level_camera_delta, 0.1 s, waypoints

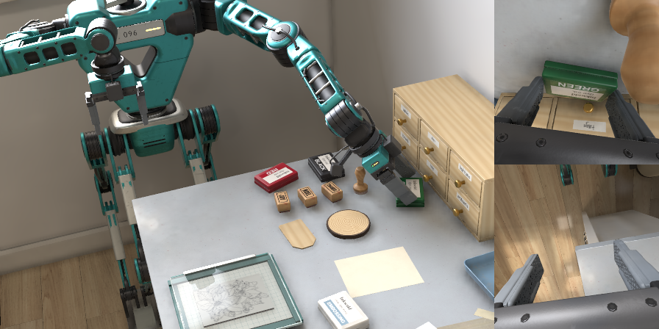R -361 795 1435, 0 100 0, 97 0 26, 94. L 249 928 1296, 61 78 -10, 15 0 99, 83. Camera 957, -5 54 84, 100 10 0

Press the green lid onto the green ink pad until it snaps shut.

R501500499500500500500 L500510500500499500483
